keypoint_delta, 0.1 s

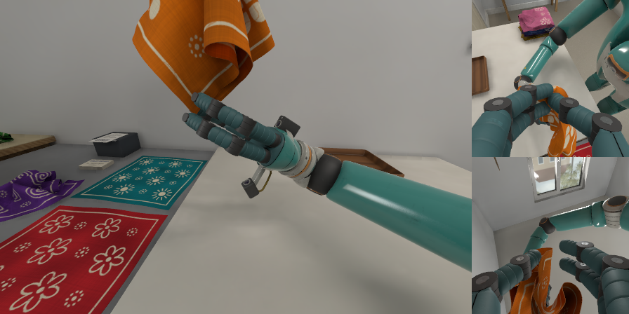R -41 31 204, -83 -50 -24, 28 0 -96, 20, tips 0 -19 146, 12 18 147, -12 18 147. L -38 -161 234, 62 71 -34, -49 1 -87, 0, tips 0 6 144, 12 -5 146, -12 -6 146. Base. Head 8 24. Camera 1058, 0 41 91, 100 0 0

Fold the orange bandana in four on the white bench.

R498498499501500496499500504t500501500i500499500m500499500 L500500500t500491496i500509496m500508496 B500500500
